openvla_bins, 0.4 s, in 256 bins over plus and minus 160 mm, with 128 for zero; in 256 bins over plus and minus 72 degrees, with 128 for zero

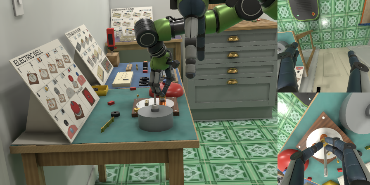R 86 -2 1206, 6 95 30, -71 25 -66, 4, tips 0 -10 141, 12 12 145, -12 11 145. L 107 -61 648, 6 95 29, -22 30 -93, 126, tips 0 75 145, 12 -74 147, -12 -74 147. Base. Camera 1255, -6 -95 -30

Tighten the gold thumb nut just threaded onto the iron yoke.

128 128 128 128 128 128 178 128 110 128 128 145 127 128 144 127 128 128 128 128 128 128 255 128 128 128 128 128 128 128 128 128 128 128 128
